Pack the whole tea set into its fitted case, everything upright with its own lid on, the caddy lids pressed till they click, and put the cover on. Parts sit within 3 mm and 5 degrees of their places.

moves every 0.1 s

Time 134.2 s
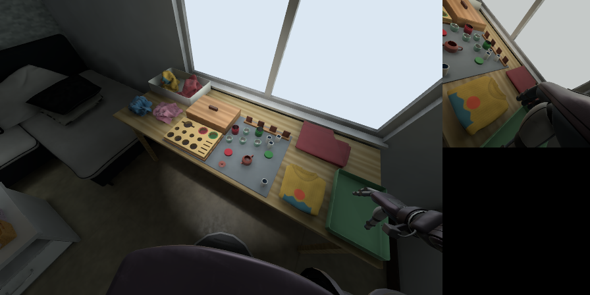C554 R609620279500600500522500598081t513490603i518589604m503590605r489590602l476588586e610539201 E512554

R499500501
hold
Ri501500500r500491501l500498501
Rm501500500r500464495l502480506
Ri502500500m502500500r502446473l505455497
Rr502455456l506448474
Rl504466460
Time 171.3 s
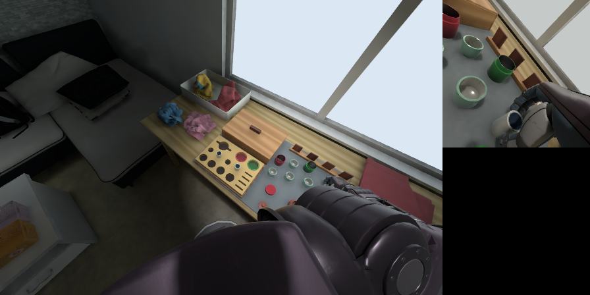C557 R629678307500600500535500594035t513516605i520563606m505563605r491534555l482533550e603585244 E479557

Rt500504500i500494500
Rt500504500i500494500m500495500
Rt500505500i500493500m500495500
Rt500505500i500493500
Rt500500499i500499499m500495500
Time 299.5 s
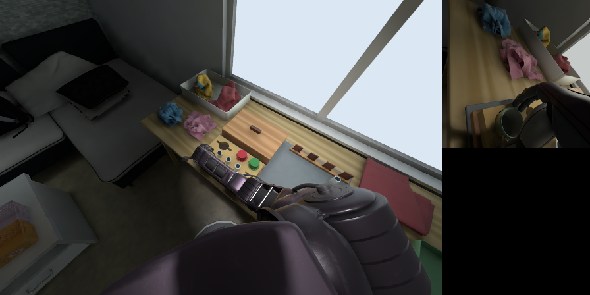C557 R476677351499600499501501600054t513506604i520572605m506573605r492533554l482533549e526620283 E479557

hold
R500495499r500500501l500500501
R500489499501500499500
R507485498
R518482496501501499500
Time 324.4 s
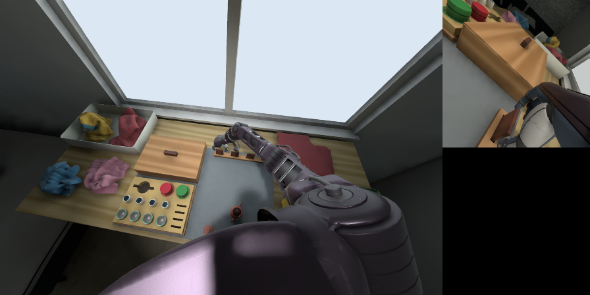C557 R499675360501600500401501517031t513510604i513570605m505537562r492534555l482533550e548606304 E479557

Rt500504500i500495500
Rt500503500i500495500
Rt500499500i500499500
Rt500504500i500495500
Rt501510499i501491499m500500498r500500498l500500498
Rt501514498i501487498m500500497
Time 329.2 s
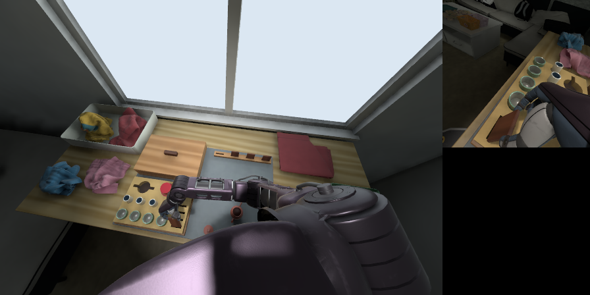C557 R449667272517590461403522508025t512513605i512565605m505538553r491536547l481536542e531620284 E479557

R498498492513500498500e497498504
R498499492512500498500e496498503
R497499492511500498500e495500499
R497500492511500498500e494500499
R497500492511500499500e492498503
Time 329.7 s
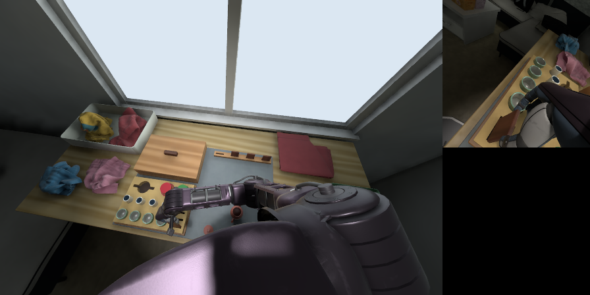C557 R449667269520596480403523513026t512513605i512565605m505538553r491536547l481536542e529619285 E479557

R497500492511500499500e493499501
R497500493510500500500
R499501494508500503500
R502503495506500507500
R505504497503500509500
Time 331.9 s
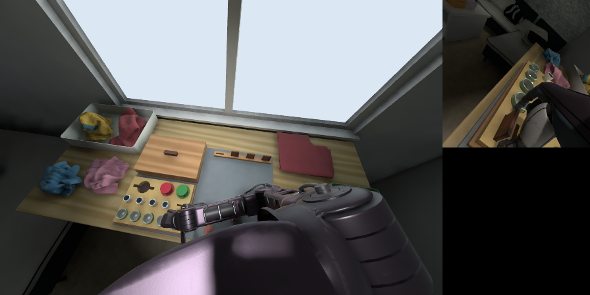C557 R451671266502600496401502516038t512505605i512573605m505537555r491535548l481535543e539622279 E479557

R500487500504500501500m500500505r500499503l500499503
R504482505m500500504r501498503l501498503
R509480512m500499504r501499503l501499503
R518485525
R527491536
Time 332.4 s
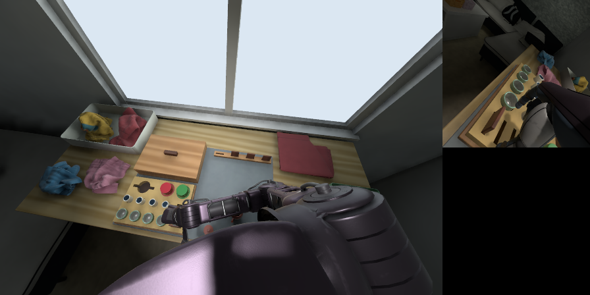C557 R455663271500600499401501516039t513504605i513575605m505536562r492533554l483533549e543620283 E479557

R532495543r499500501l500500501
R534496545r499500501
R534497546
R535497547e535470525
R535497547e533469523
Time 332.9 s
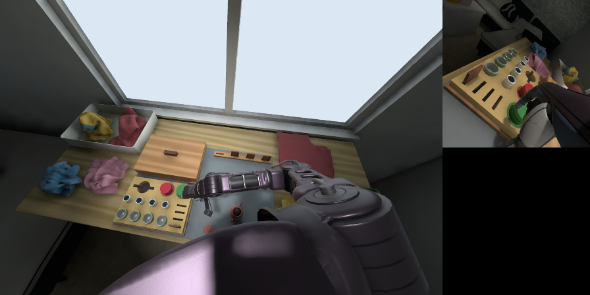C557 R472661293500600499401500516039t513504605i513575605m505536562r491533555l482533550e561609295 E479557

R534498547e530469520
R534498546e527469517
R534499546e524469515
R535499546501501500500e521469513
R535500546e517471512
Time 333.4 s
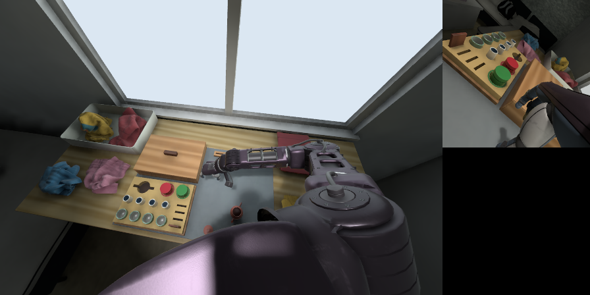C557 R489661316500600500401500516039t513504605i513575605m505536562r491533555l482533550e573593303 E479557

R535500547
R534501546
R535501547
R535502546
R534503545
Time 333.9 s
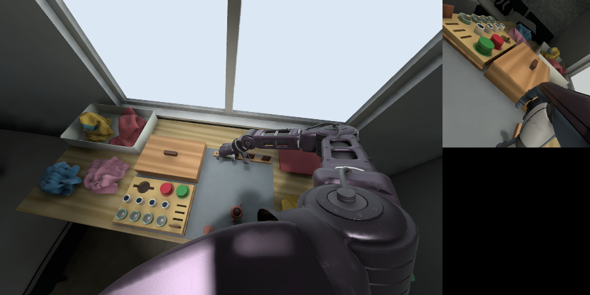C557 R507661339500600500401500517039t513504605i513575605m505536562r491533555l482533550e578582308 E479557

R533506544
R528510537500500500500
R521514528
R512516516
R504515506
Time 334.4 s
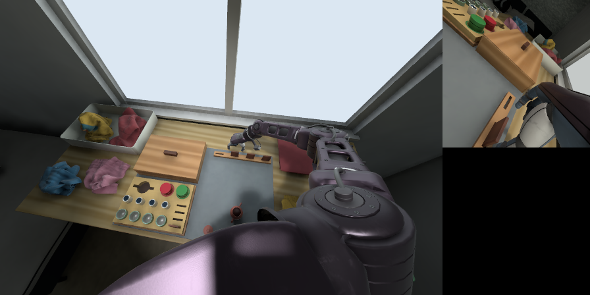C557 R520667356500600500401500517039t513504605i513575605m505536562r491533555l482533550e573587308 E479557

R500509501
R500504499
hold
hold
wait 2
R499499499
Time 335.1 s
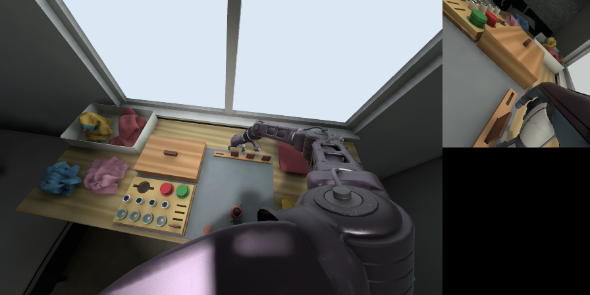C557 R520670356500600500401500517039t513504605i513575605m505536562r491533555l482533550e572589308 E479557

R498499499
hold
hold
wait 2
R499501499
R498504498
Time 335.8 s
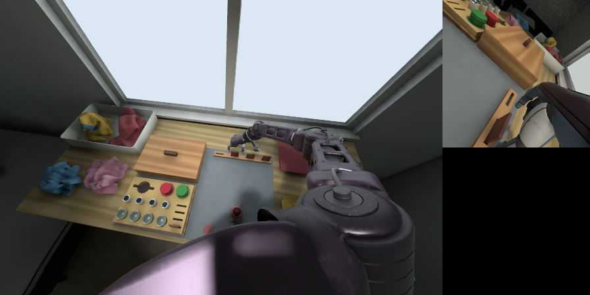C557 R520670356500600500401500517039t513504605i513575605m505536562r491533555l482533550e571589308 E479557

R498506498
R499506499
R500505500
R500505499
R499506499
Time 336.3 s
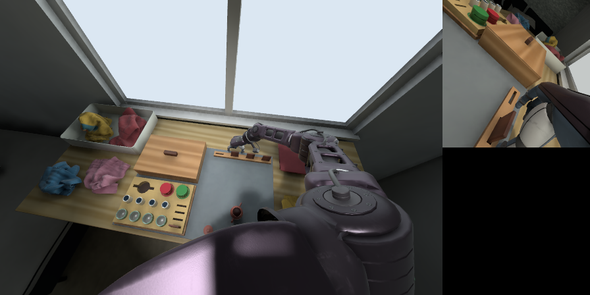C557 R520673356500600500401500517039t513504605i513575605m505536562r491533555l482533550e570591308 E479557

R499506499
R499506499
hold
R499501499500500500500
hold
hold
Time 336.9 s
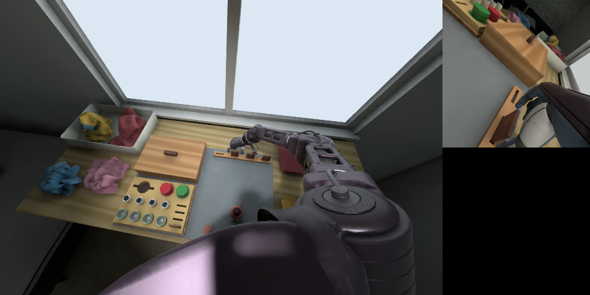C557 R519675356500600500401500517039t513504605i513575605m505536562r491533555l482533550e568593307 E479557

Rt500504500i500495500
hold
Ri500495500
Rt500503500i500495500
Rt500503500i500495500
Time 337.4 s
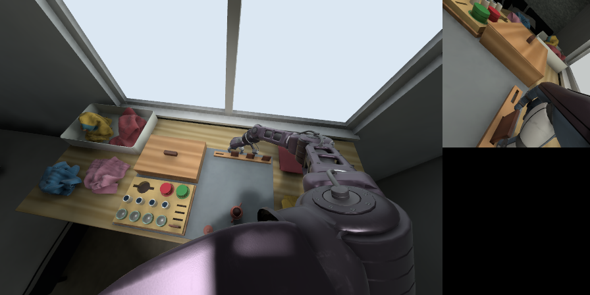C557 R519675356500600500401500517032t513508605i513568605m505536562r491533555l482533550e568593307 E479557

Rt500503500i500495500
Rt500504500i500495500
Rt500504500i500495500
Rt500501500i500499500
Rt500506499i500494499m500500499l500500499
Rt501512499i501489498m500500497r500500498l500500498
Rt501514498i501487497l501500498
R500497499t500515498i501486497m500500497r500500497l501500498
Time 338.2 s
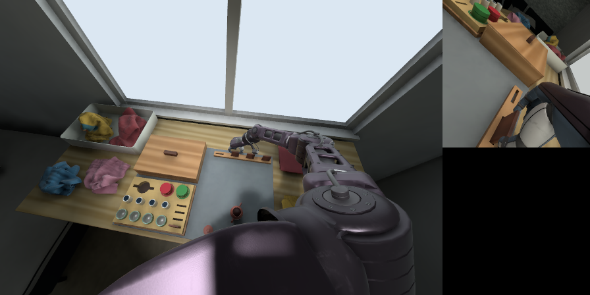C557 R519675356500600500401500517026t513511605i513563605m505536560r491533554l482533548e568593307 E479557

R499491499i501486497m500500497l501500498
R497485497r500500498
R492479490t501515498m500500497r500500498l500500498
R484478479
R474480468m500500497r500500498l500500498
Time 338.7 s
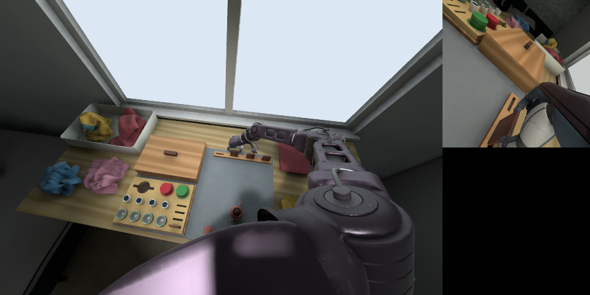C557 R516668353500600500401500517026t512511605i512563605m505536556r492533551l482533546e573588307 E479557

R467485459e509486503
R463488454e504488505
R463491453m500501499r500501498l500501499
R462492452499499501500
R462493454497499500500
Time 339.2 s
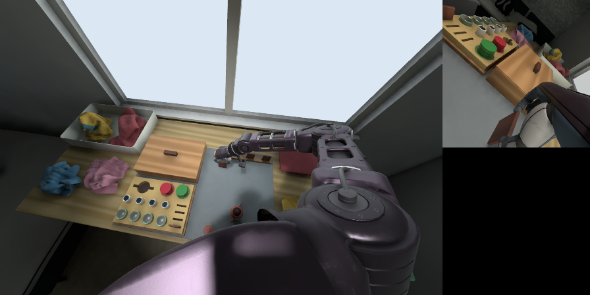C557 R499662331500600500401500516026t512511605i512563605m505537553r492534548l482533544e575584309 E479557

R462493458493500499500
R461494459489500498500
R460494460487499497500r500501499l500501499
R461496460486499497500
R462497461487499497500
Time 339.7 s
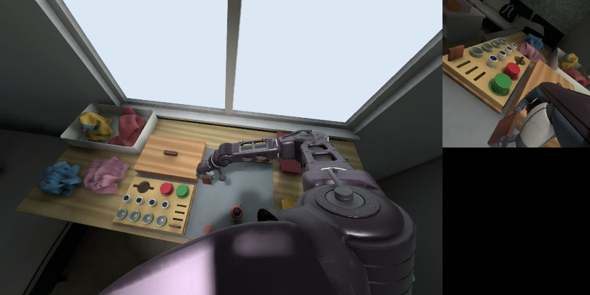C557 R480659311504598483401506514026t512511605i512563605m505537553r492535547l482534543e564593310 E479557

R462498461487499497500
R461498460487498497500
R461500460487498497500t500515498r500501500
R460502460487498497500
R462504463487498497500e458512495
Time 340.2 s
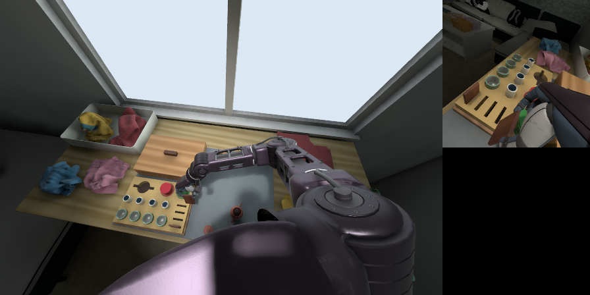C557 R462659291509592461401514509026t512511605i512563605m505537553r492535547l482535543e545601309 E479557

R466508466487498497500e460510493
R474512474489498498500
R484514484493499499500
R493513492
hold
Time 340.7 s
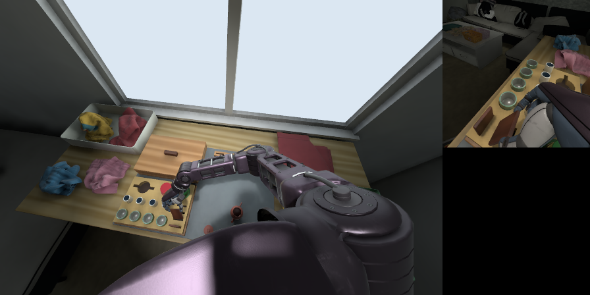C557 R451664280513584448402518504026t512511605i512563605m505537553r492536547l482535543e532605306 E479557

R499502499
hold
hold
R499501499
R498502499498501499500
R497503499497501499500
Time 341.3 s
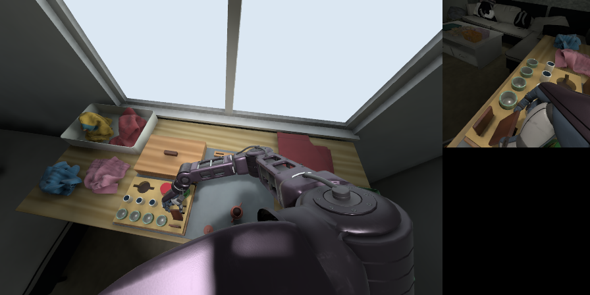C557 R450665279513584447402518505026t512511605i512563605m505537553r492536547l482535543e531606305 E479557

R498504499
R499505500
R500504502
R500503503502500499500
R500501500507500499500
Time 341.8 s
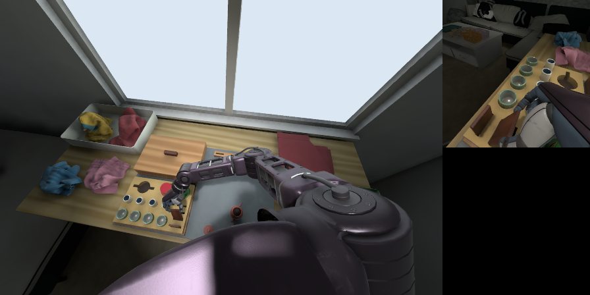C557 R450667280514583446402519505026t512511605i512563605m505537553r492536547l482535543e530606305 E479557

R499499495511500498500
R499498493513500498500
R498498492513500498500
R498498491513500498500
R497498491513500498500
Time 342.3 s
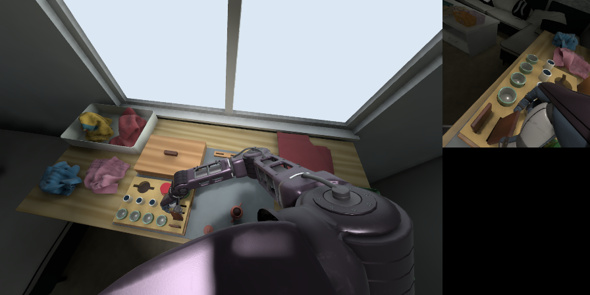C557 R450667278517592464403521509026t512511605i512563605m505537553r492536547l482535543e529606304 E479557

R497499492512500498500
R497500492511500498500
R497500492511500499500
R497499492512500499500
R497500492511500500500
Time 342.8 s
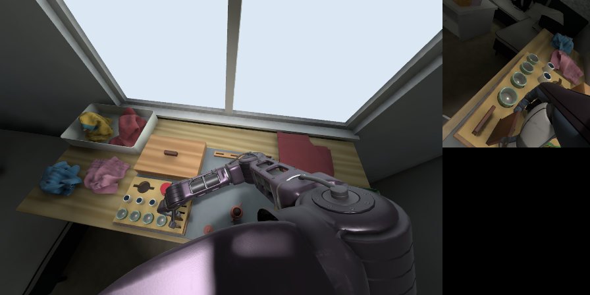C557 R449667275519597483403521514026t512511605i512563605m505537553r492536547l482535543e526609301 E479557

R498501493510500501500
R500502494508500504500
R503502496505500507500
R505504497503500508500
R504505498502500509500
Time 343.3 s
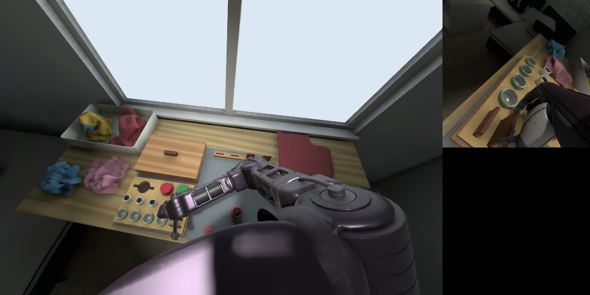C557 R449668273512599495402512516026t512511605i512563605m505537553r492536547l482535543e529612298 E479557

R504505499501500508500
R504505499501499507500
R503506499501499505500t502515498
R502506499500500503500
R501506500500501502500e503501500
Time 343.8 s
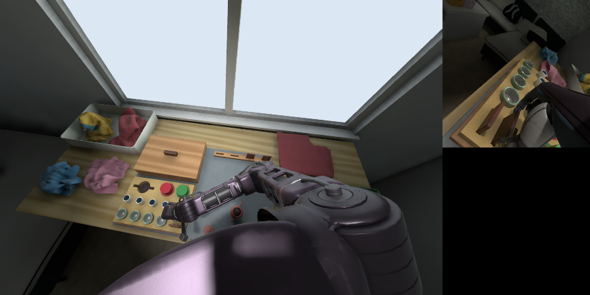C557 R451670273501600496401502516026t512511605i512563605m505537553r492536547l482535543e535614296 E479557

R500505500
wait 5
R499502500
hold
hold
R499500500
hold
hold
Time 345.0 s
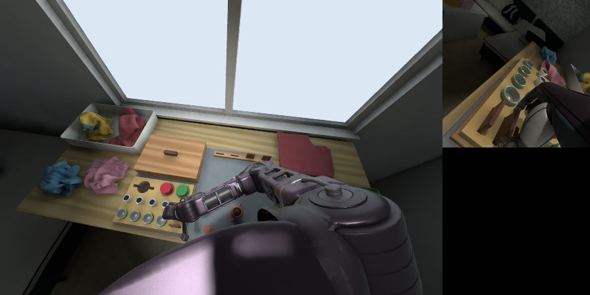C557 R451671273500600496401501516026t512511605i512563605m505537553r492536547l482535543e535613296 E479557

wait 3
Rt500509499i501492499
Rt500502500i500499500
Rt500498500i500502500
Rt500496500i500504500
Rt500493500i500509500m500500501r500500501l500500501
R499500499t500492500i500510500m500499505r500498503l501498502
Rt500496500m500499506r500499505l500499504
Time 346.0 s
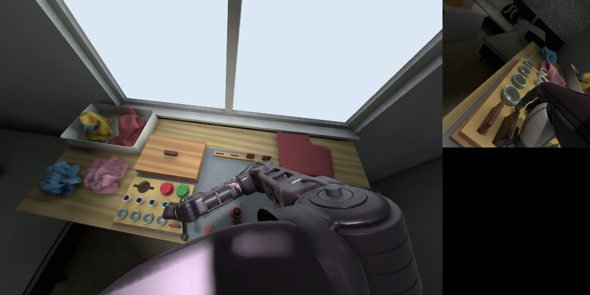C557 R451671273500600496401501516037t512504605i512571605m505537555r492535548l482534544e535613296 E479557

Rt500499500m500499506r500499503l500499503
R500500499m500500505r500500502
Rt500501500r500500502l500500501
Rl500500501
hold
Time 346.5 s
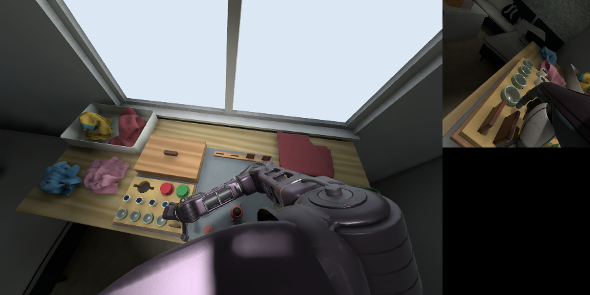C557 R451671273500600496401501516040t512504605i512575605m505536562r492534553l482533547e535613296 E479557

R499498500501500500500r500500503l501500503
R499492500503499500500
R502486502504499500500r500500502l500500501
R509484507l500500501
R518486516
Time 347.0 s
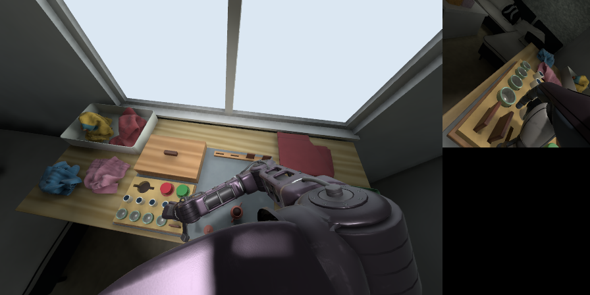C557 R452667274500600500401500515039t512504605i512575605m505536562r492534555l482533550e537612297 E479557

R530490527
R539494535
R543496539e544473520
R543497538e543470517
R543497538e542469514
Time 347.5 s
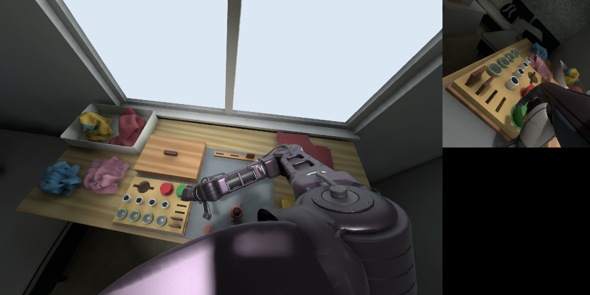C557 R471664290500600500401500515039t512504605i512575605m505536562r492534556l482533550e556602306 E479557

R543497539e540468510
R544497539e537466508
R544497539
R544498540
R544499540
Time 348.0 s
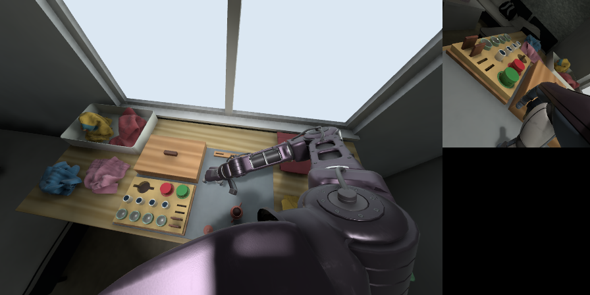C557 R493662310500600500401500515039t512504605i512575605m505536562r492534556l482533550e574585309 E479557

R544500539
R543500539
R543501538
R541501537
R538500536500501499500e481463522
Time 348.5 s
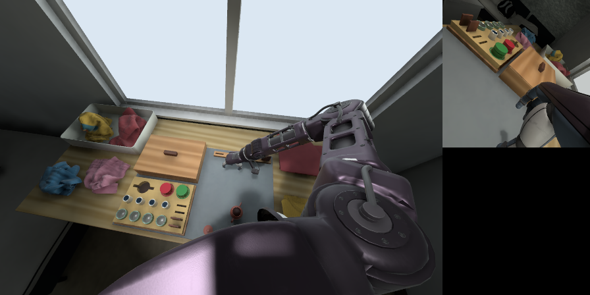C557 R514663329499600500401499515039t512504605i512575605m505536562r492534556l482533550e576566316 E479557

R534500533500501499500e490479511
R535502530e499494502
R539504532e501501499
R541506533e501508498
R536509531e499515497
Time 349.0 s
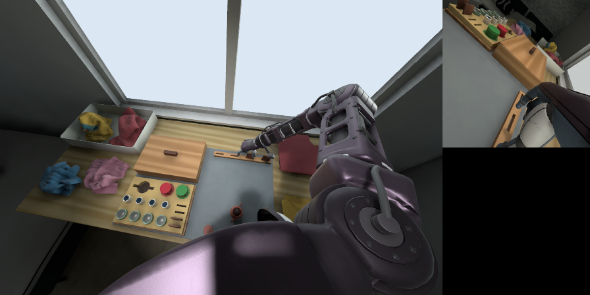C557 R533664346500600500401500516039t512504605i512575605m505536562r492534556l482533550e574562318 E479557

R527512524e498521496
R515514513e497522496
R506512505e498517496
R501506501e499509498
Re500503499
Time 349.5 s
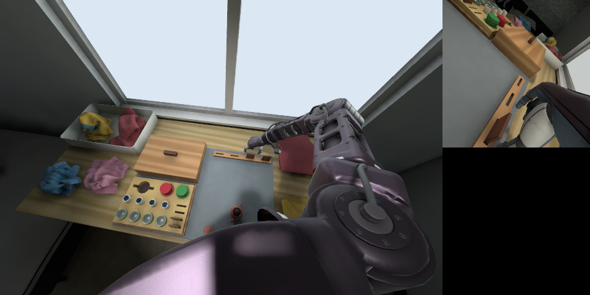C557 R542670352500600500401500516039t512504605i512575605m505536562r492534556l482533550e573570316 E479557

hold
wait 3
R499498499
hold
R500498499
hold
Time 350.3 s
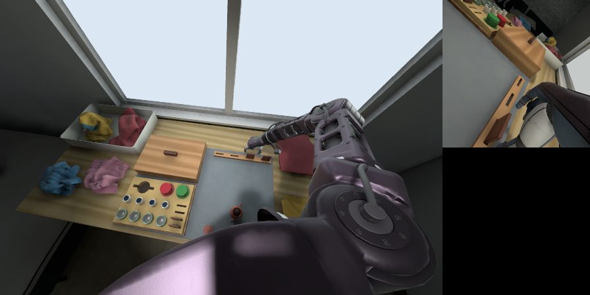C557 R541669352500600500401500516039t512504605i512575605m505536562r492534556l482533550e573570316 E479557

hold
hold
R499501499
R498503499
R498505498
R499505498
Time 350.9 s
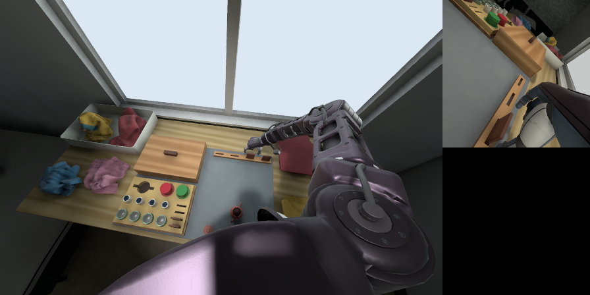C557 R541671352500600500401500516039t512504605i512575605m505536562r492534556l482533550e573571316 E479557

R500506499e500509497
R500506499e500509497
R499505499e500508497
R499505499
R499505499
